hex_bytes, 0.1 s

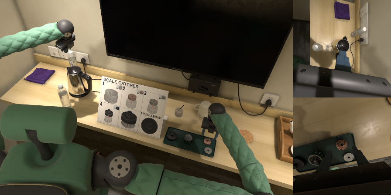R 364 1131 829, 0 100 -1, 93 -1 -36, 60. L -475 806 1206, -28 89 36, 51 -18 84, 0. Base. Camera 1205, 0 70 71, 100 0 0

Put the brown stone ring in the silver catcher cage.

8027FC89F80080080073E800800800800800800FF9800800800
